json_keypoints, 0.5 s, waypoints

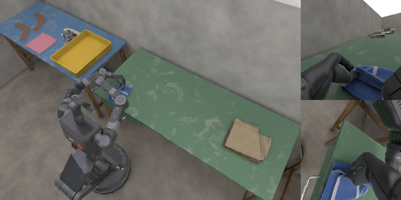R 481 157 848, 6 -55 -84, 42 77 -48, 0, tips 13 39 124, 21 47 125, 5 50 127, -13 47 122, -28 49 110. L 629 132 848, -9 -65 -75, -70 58 -41, 1, tips 20 -37 126, 23 -55 127, 9 -53 127, -13 -47 122, -28 -49 109. Base. Camera -178 -887 2458, 42 36 -83, 58 -81 -6
{"right": {"points": [474.0, 222.4, 948.6, 476.9, 149.1, 853.1, 485.3, 164.6, 843.6], "thumb": [13.1, 38.6, 123.5], "index": [21.5, 46.8, 124.5], "middle": [4.8, 50.2, 126.9], "ring": [-12.6, 47.1, 121.7], "little": [-28.1, 48.7, 109.7]}, "left": {"points": [640.5, 210.1, 938.1, 621.6, 137.9, 843.5, 636.6, 125.6, 852.3], "thumb": [19.6, -37.2, 125.5], "index": [22.7, -54.5, 126.9], "middle": [8.9, -52.7, 126.8], "ring": [-12.9, -47.3, 122.1], "little": [-27.5, -49.2, 109.4]}, "base": [0.0, 0.0, 0.000]}

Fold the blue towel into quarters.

{"right": {"points": [472.9, 248.3, 931.7, 475.7, 165.4, 844.4, 484.1, 179.8, 833.3], "thumb": [20.2, 77.0, 101.3], "index": [17.5, 25.1, 112.3], "middle": [5.0, 34.8, 118.1], "ring": [-12.4, 46.9, 121.1], "little": [-28.0, 48.7, 109.7]}, "left": {"points": [644.6, 231.2, 926.3, 626.9, 149.0, 840.0, 641.1, 138.5, 849.5], "thumb": [21.1, -82.3, 100.2], "index": [18.3, -26.7, 113.5], "middle": [4.8, -38.6, 119.5], "ring": [-12.8, -48.1, 122.0]}, "base": [-0.2, 0.0, 0.000]}
